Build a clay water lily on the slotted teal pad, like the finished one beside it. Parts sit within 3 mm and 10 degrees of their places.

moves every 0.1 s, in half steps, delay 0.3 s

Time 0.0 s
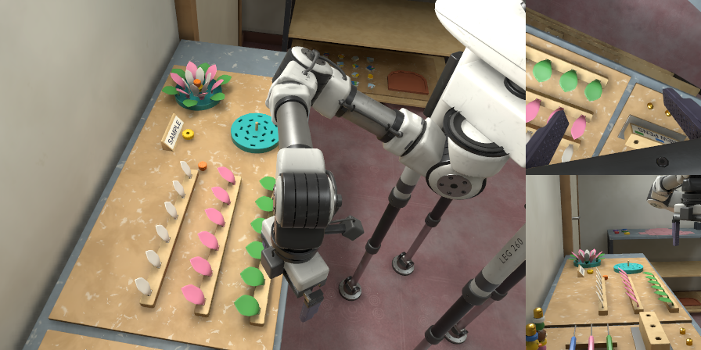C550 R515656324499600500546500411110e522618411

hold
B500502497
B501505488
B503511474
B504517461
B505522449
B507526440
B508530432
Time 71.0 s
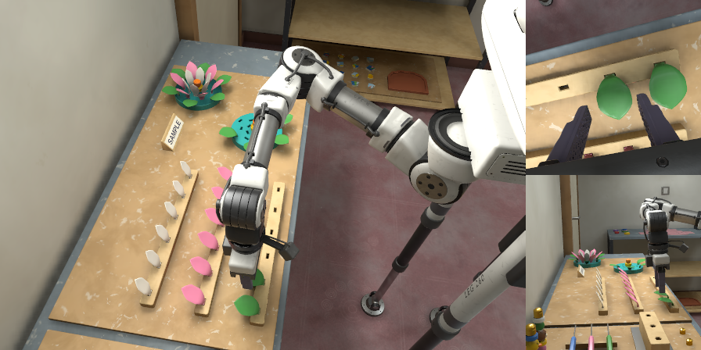C550 R500697348506600499484500401054e524634435

R502514500
R500508500
R500504500
hold
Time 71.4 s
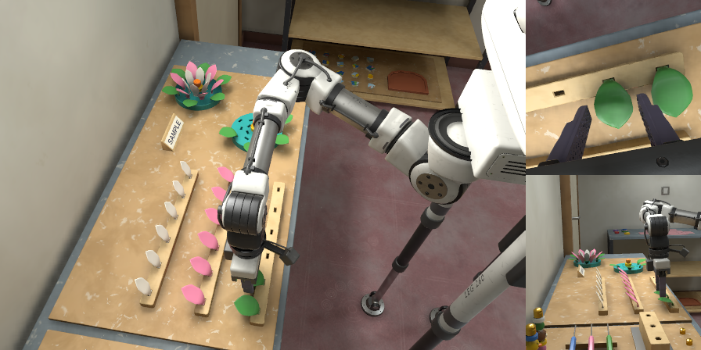C550 R501701348506600499484500401054e523636435

hold
R500500500500500500485
hold
hold
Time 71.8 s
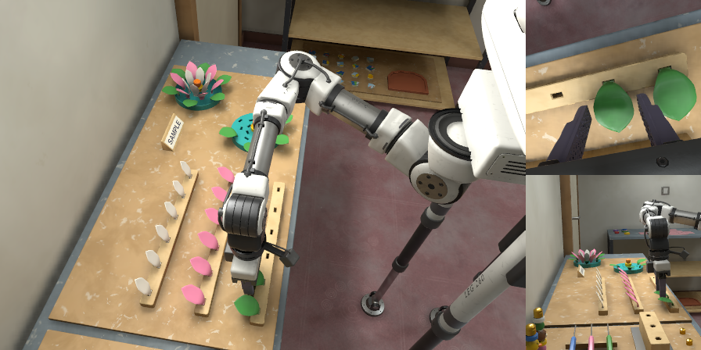C550 R501702348506600499484500401054e523636435

hold
hold
hold
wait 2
R500490500500500500497
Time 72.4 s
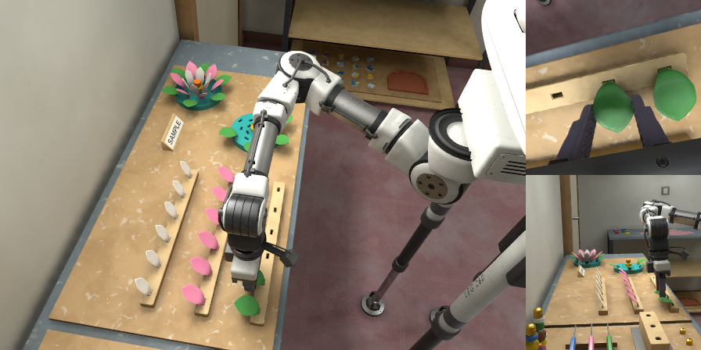C550 R501702348506600499484500401041e523636435

R498478500
R498458500
R498442500e506468498
R500426500e510458500
R500426500e508460494
R500450500
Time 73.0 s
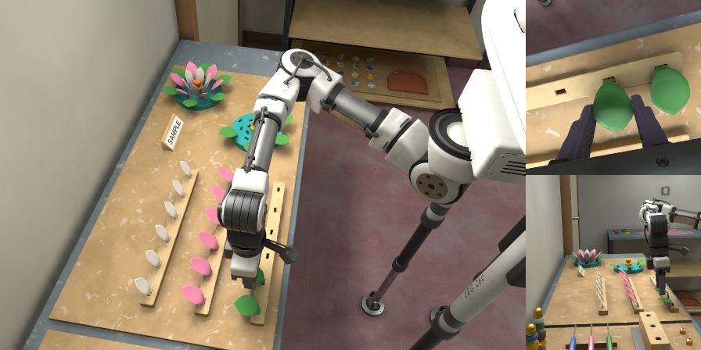C550 R501698348506600499484500401041e523635435

hold
hold
hold
R502486520500504500500
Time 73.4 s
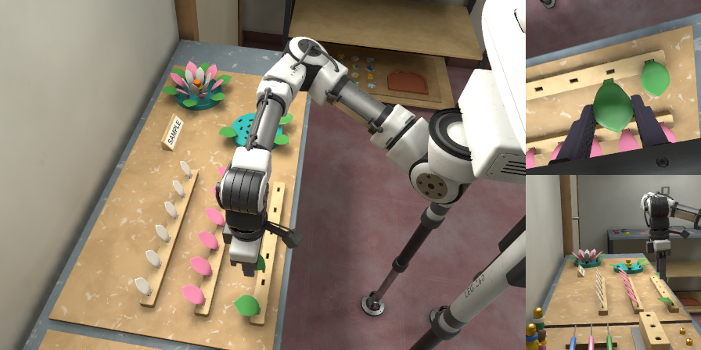C550 R501684348506600499484500401041e525627434

R503472544500512502500
R503472582500522502500
R506482610500530500500e581494579
R506492628500536500500e597498585
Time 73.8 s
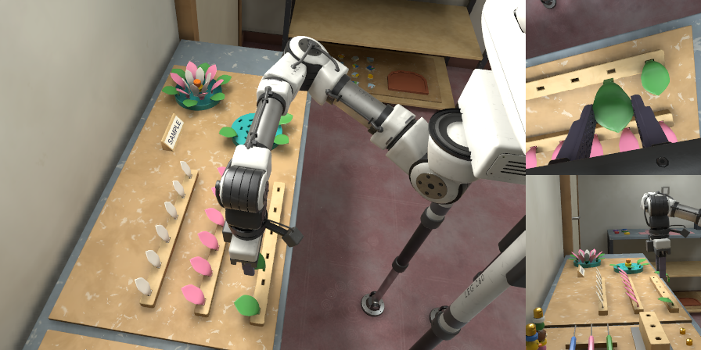C550 R501683349506600499483500401041e526627435

R506498634502542500500e605502581
R506500636502546502500e609508572
R506500636502548502500e609506560
R506500634502548500500e607504550
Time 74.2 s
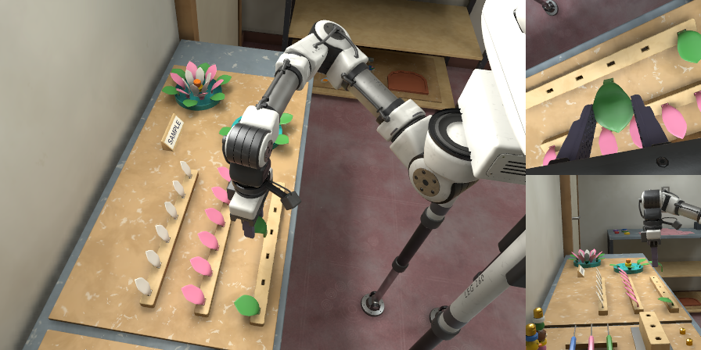C550 R501679370504600498464499407041e541626450

R506500634502550500500e603504539
R506502636502552500500e598504531
R506500636504554502500e590504523
R506500636504552500500e578502515
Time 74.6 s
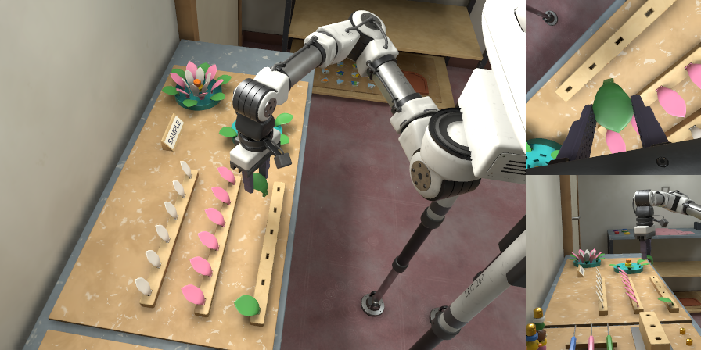C550 R503679398503600497435499424041e563627464

R508500634502552500500e570502509
R506500636502550500500e560498505
R506500636504548502500
R506500636504546500500
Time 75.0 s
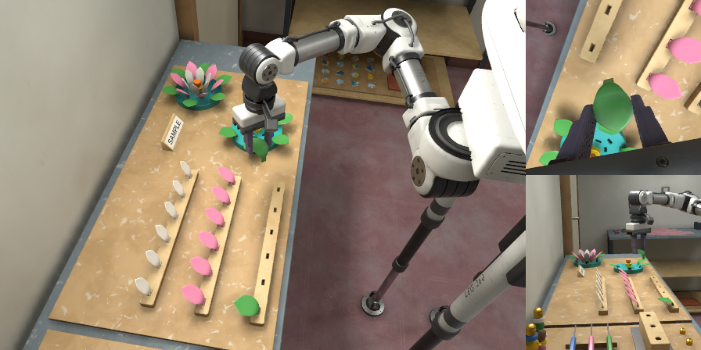C550 R504679425501600498412500453041e582629469

R506502634502544500500e528504502
R506504634502540500500e518500500
R506508630504536500500e506506502
R504522610504526500500e498516504
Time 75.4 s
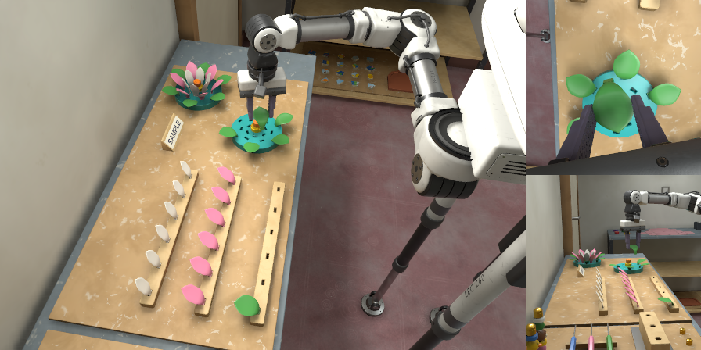C550 R505679454500600499401500486041e593629470

R501538584502518500500e496520504
R501548544
R498548512
R498548496
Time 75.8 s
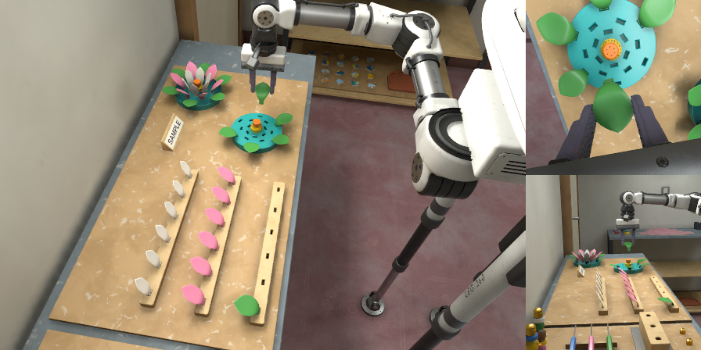C550 R506681480500600499401500512041e595631471

R498544496
R500534498
R500522498
hold
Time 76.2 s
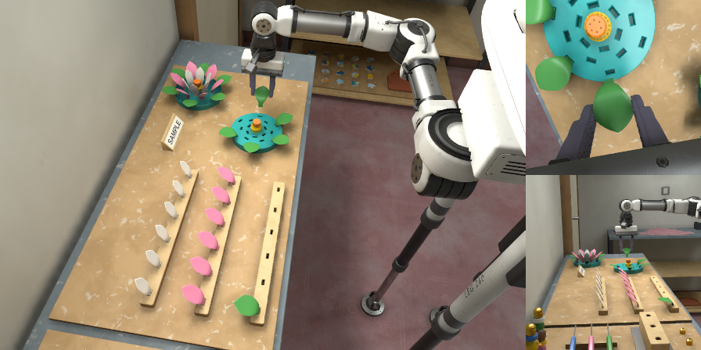C550 R506691485500600500401500515041e595636471

hold
hold
hold
hold
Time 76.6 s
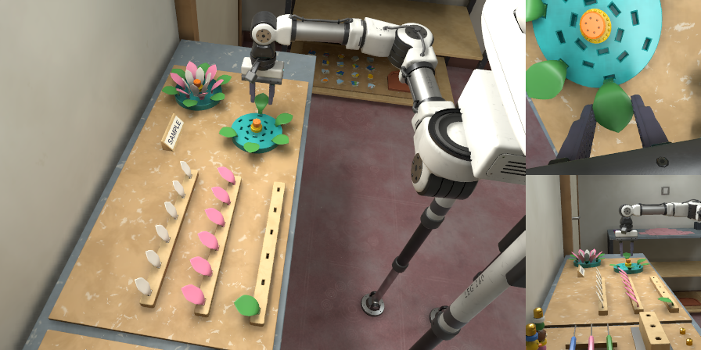C550 R506696485500600500401500515041e595639472

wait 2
R500500500498502500500
R500504500496502502500
R500508502496502502500
R500512502
R498512500e500500500
R498512498e500500500
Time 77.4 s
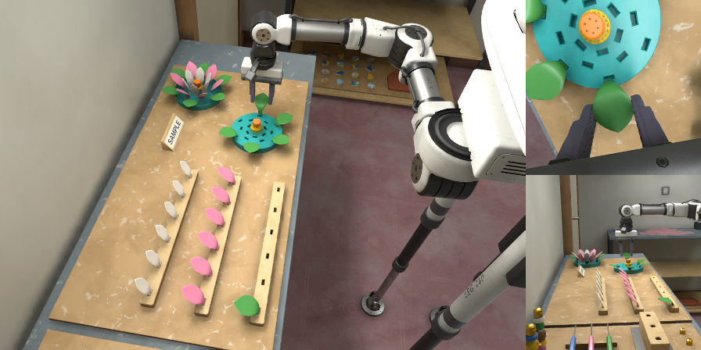C550 R506696485500600499401500516041e595639472

R500510498
R502512498
R500514498
R498514498
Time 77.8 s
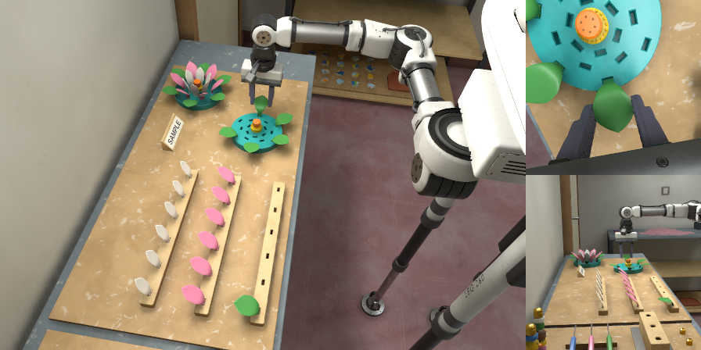C550 R506698485499600498401499516041e595640472

R500500500500500500500
hold
hold
hold
